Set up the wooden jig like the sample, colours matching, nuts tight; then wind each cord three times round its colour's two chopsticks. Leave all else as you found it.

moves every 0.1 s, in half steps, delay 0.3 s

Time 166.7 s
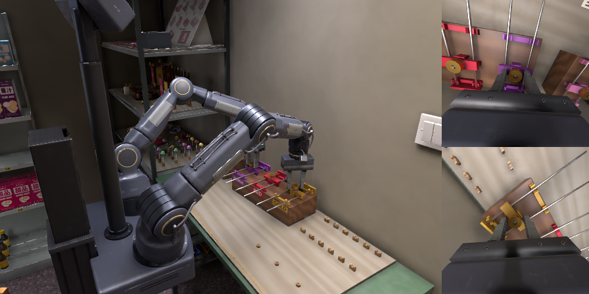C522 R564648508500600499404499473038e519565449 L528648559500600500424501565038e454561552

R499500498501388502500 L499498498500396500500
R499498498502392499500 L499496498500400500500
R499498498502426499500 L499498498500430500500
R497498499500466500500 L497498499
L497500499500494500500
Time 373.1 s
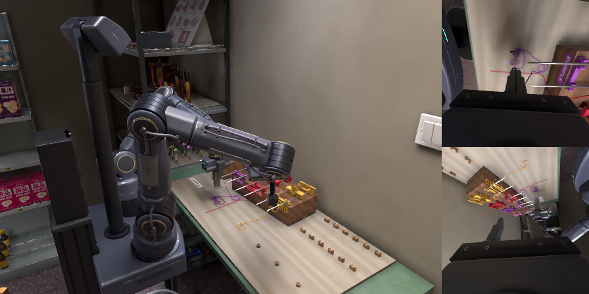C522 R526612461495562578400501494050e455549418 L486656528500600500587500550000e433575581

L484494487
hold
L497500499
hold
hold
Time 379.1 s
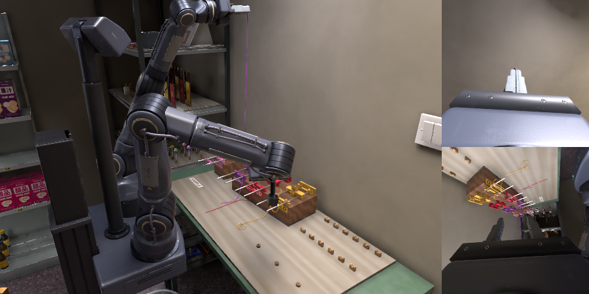C522 R526612461495562579400501494050e455550418 L519490534589497546543469415000e428553536

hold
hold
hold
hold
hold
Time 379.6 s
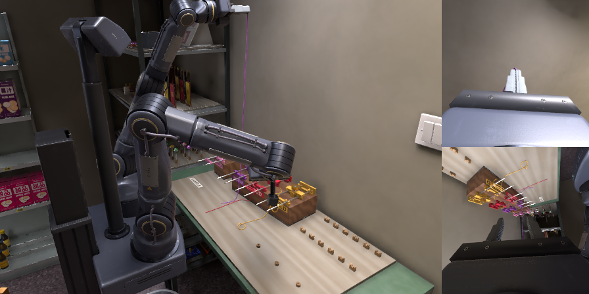C522 R526612461495562579400501494050e455550418 L519490534589497546543469415000e428553536

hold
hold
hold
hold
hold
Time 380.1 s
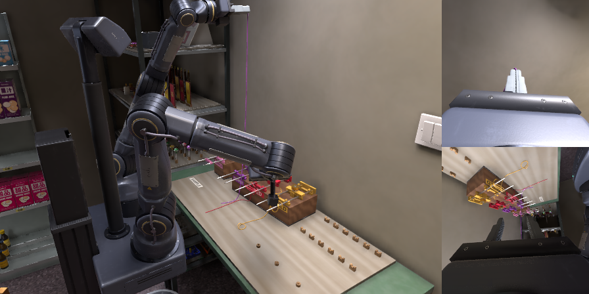C522 R526612461495562579400501494050e455550418 L519490534589497546543469415000e428553536

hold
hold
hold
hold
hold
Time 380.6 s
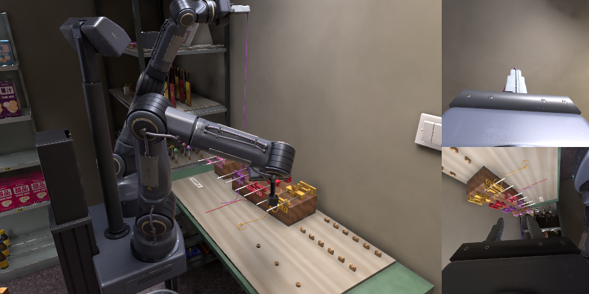C522 R526612461495562579400501494050e455550418 L519490534589497546543469415000e428553536

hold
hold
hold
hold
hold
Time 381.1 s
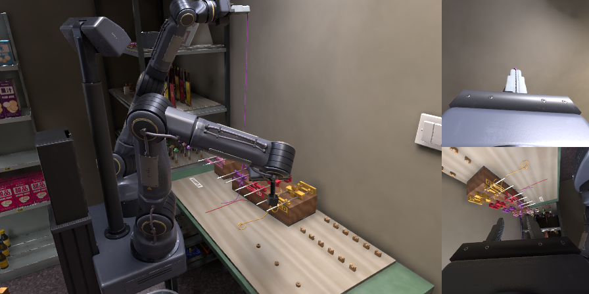C522 R526612461495562579400501494050e455550418 L519490534589497546543469415000e428553536

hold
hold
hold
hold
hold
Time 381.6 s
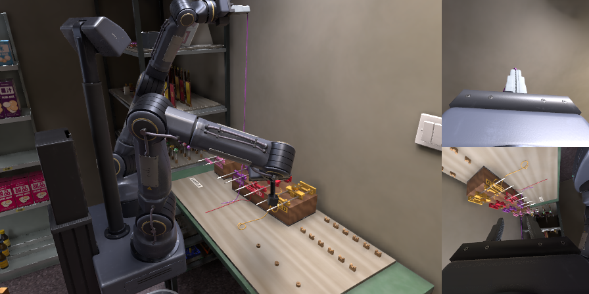C522 R526612461495562579400501494050e455550418 L519490534589497546543469415000e428553536

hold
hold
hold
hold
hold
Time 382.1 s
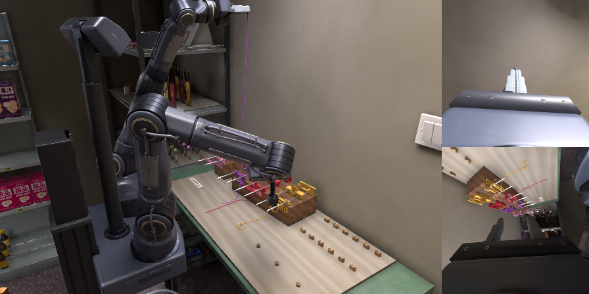C522 R526612461495562579400501494050e455550418 L519490534589497546543469415000e428553536

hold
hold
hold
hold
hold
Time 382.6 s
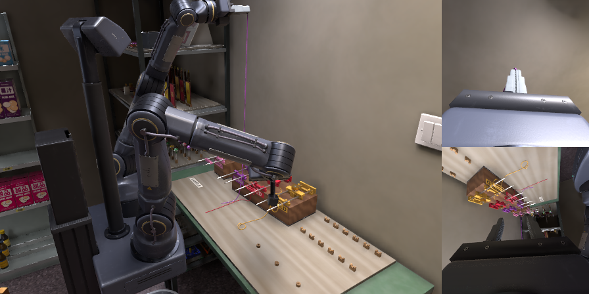C522 R526612461495562579400501494050e455550418 L519490534589497546543469415000e428553536

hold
L496514501499500503500
L496536501496498505500
L497570502493498512500
L498600504491500515500
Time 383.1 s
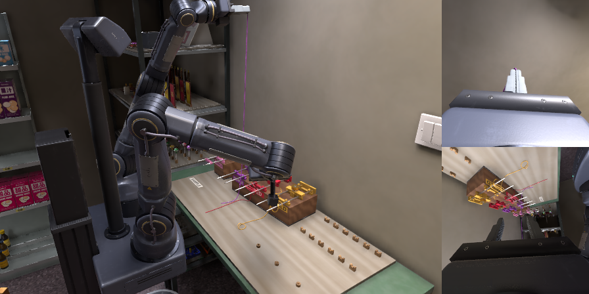C522 R526612461495562579400501494050e455550418 L519492533589498546543469415000e428553537

L498626504489500519500e473504568
L496634505488498522500e478506557
L498640501488498525500e480506546
L498636501488498522500e482504538
L496638501488498522500e487506532
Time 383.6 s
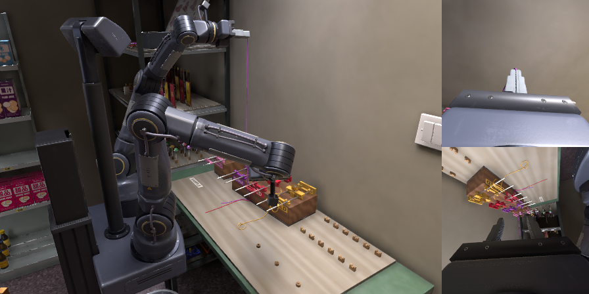C522 R526612461495562579400501494050e455550418 L519517534587513547548469418000e422554552

L496638501486498523500e491508527
L496642501488498525500e499508524
L497640502488496522500e504510521
L496636501490496518500e508510519
L494636499491496515500e512512518
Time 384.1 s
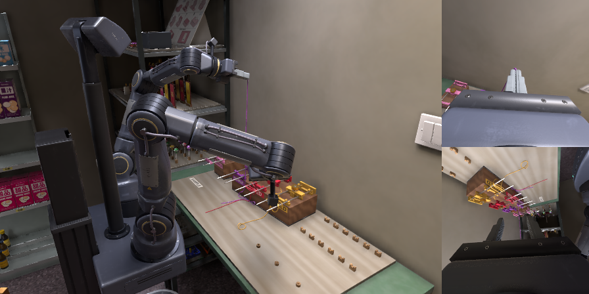C522 R526612461495562579400501494050e455550418 L519554534582535546556471423000e419555561

L493634500493496514500e517514515
L493634500493496512500e523516514
L492634498494496509500e529518512
L491634497495496508500e537520509
L490636499495494508500e547526505
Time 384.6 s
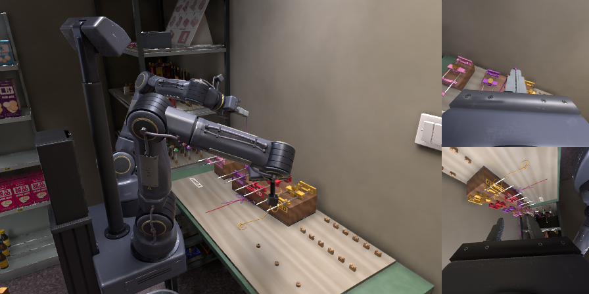C522 R526612461495562578400501494050e455550418 L519589534574549546563473427000e422558565

L492636498495494508500e553532504
L490630499496496505500e557536503
L485626503496496505500e555536504
L470598524496496505500e524524515
L451570546e487510528
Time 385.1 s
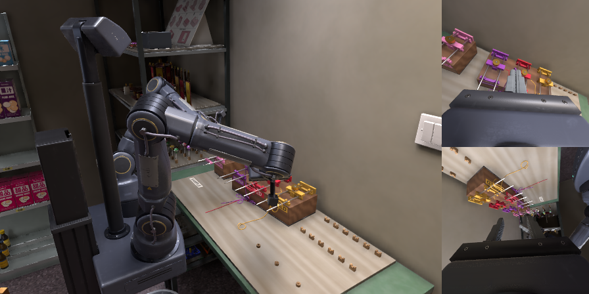C522 R526612461495562578400501494050e455550418 L517624534569555547567474431000e434565566

L434542567e450494540
L428530576e429486541
L427530574e429486537
L429546568e445498533
L446568538
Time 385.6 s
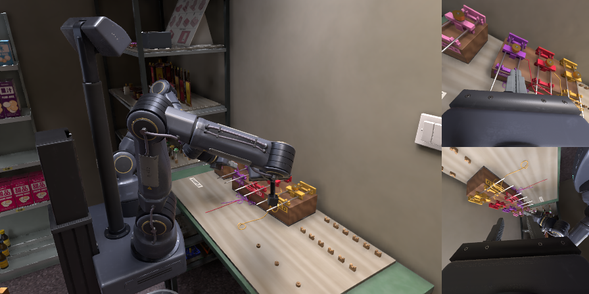C522 R526612461495562579400501494050e455550418 L505642546568557547569474432000e429567574

L462592511
L475600490
L485596477
L508564454e599570481
L533536433e593556459
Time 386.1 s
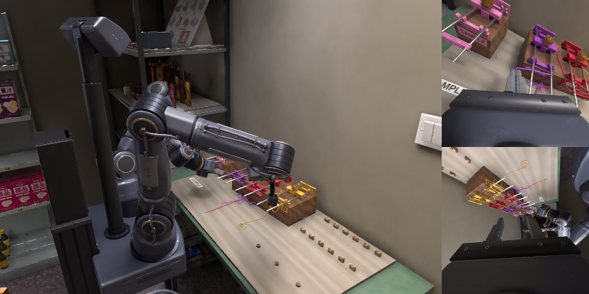C522 R526612461496562578400501494050e455550418 L492663554567557547569474432000e432575580

L552512418e580538440
L557502412e569528434
L559492414e554520436
L556478428e534508447
L544448462e499480477
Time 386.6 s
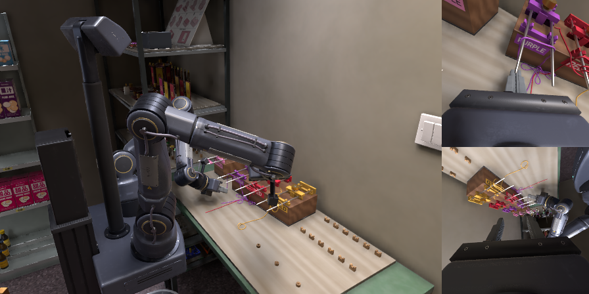C522 R526612461496562578400501494050e455549418 L503670535567557547569475432000e455587570

L533418493e467456505
L525402512500500500500e448446519
L522402519e447448521
L515422516e458462516
L510446512
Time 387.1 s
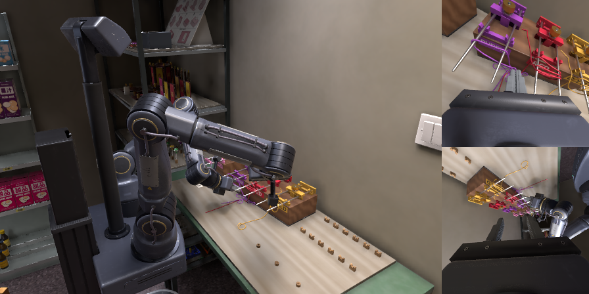C522 R526612461495562579400501494050e455550418 L513656529567557548569475432000e453581565

L504474507
L501490502
hold
hold
hold
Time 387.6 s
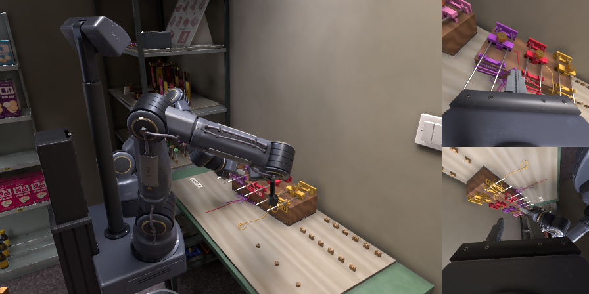C522 R526612461495562579400501494050e455549418 L516644531567557547569475432000e447576567

hold
hold
L498500501
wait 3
L487498513
L475498528497500499500
L455498551
L439500571e427480550
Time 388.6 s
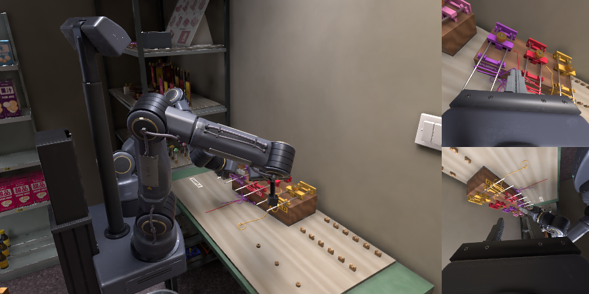C522 R526612461495562579400501494050e455549418 L516644531567557547569475432000e446575568

L428502583e411476551
L426508581e409478543
L434530564e438492533
L447558544e485518529
L463584517e543548522
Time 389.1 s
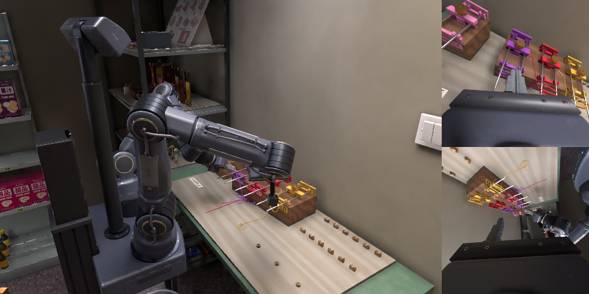C522 R526612461495562579400501494050e455550418 L502644547567557547569474432000e427570579

L476596496e583572513
L494588476e599578498
L507570460e597570480
L531540437e593554456
L549514421e582538439
